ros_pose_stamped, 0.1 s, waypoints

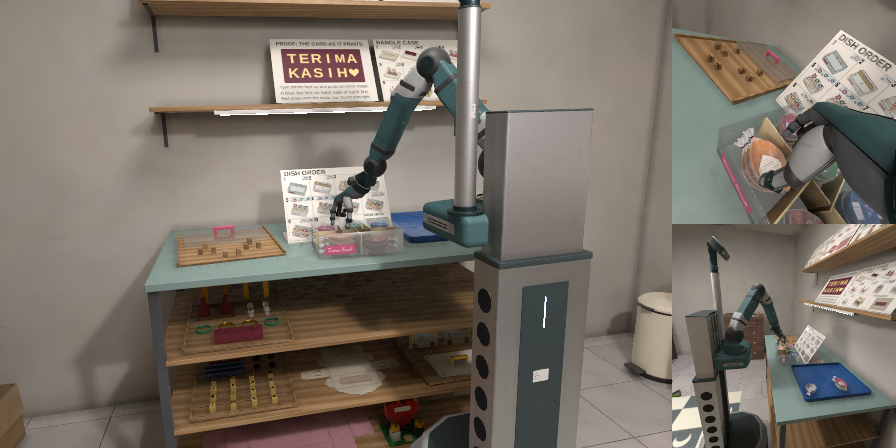R 457 356 109, -10 22 -97, 93 37 -1, 44, tips 15 6 125, 15 88 126, 6 43 73. Base. Camera -1102 785 466, 94 -25 -22, -26 -96 -3
pose: {position: {x: 0.4571, y: 0.3559, z: 0.1090}, orientation: {x: -0.556, y: -0.822, z: -0.062, w: 0.105}}
gripper: {position: 0.0445}
thumb: {thumb_x: 0.0149, thumb_y: 0.0060, thumb_z: 0.1246}
index: {index_x: 0.0152, index_y: 0.0877, index_z: 0.1259}
middle: {middle_x: 0.0063, middle_y: 0.0432, middle_z: 0.0731}
base: {forward: 0.0000, left: 0.0000, turn_left: 0.000}

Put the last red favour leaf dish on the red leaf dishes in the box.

pose: {position: {x: 0.4565, y: 0.3555, z: 0.1144}, orientation: {x: -0.556, y: -0.822, z: -0.063, w: 0.106}}
gripper: {position: 0.0433}
thumb: {thumb_x: 0.0149, thumb_y: 0.0055, thumb_z: 0.1246}
index: {index_x: 0.0152, index_y: 0.0872, index_z: 0.1258}
middle: {middle_x: 0.0063, middle_y: 0.0433, middle_z: 0.0735}
base: {forward: 0.0006, left: 0.0001, turn_left: 0.000}
